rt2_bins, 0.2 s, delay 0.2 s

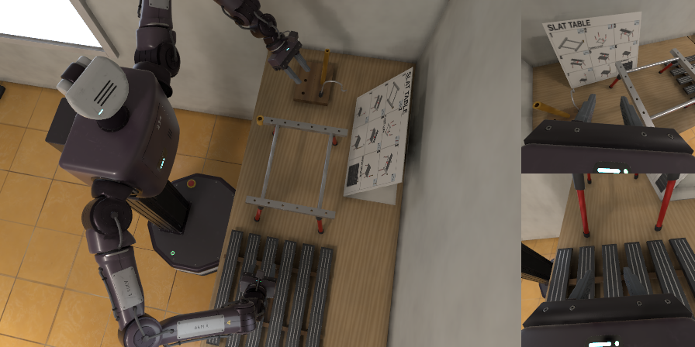R 437 -220 87, 0 71 -71, 100 0 0, 56. L 454 398 318, 65 -28 -71, -39 -92 1, 45. Base. Camera 549 -356 1541, -12 30 -95, 98 20 -6

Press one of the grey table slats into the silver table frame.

0 128 128 128 128 128 128 126 128 127 128 129 128 128 152 150 99 128
